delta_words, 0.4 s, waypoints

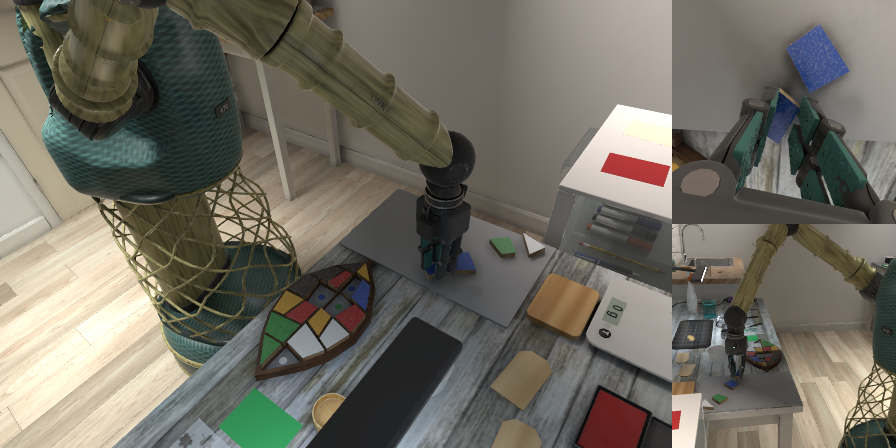R 136 621 586, 0 100 0, 61 0 -79, 22. Camera 668, -6 65 75, 100 10 0

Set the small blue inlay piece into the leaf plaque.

R left 10 up 19 near 2 cw 9 close 6
